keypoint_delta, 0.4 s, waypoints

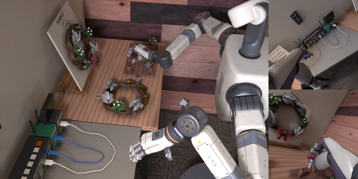R -7 1048 1459, -57 74 35, -51 -66 55, 7, tips 15 33 124, 23 56 125, 6 56 125, -10 42 56, -22 42 51. L 67 857 648, 0 100 0, 99 0 -12, 96, tips 15 12 123, 21 -106 124, 4 -106 125, -13 -107 122, -28 -104 102. Base. Camera 1141, 1 66 75, 100 -1 0

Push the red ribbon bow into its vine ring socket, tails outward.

R585554438435448472452456467t501509498i499496499m500496498r500500500l500500500 L500500500 B500500500
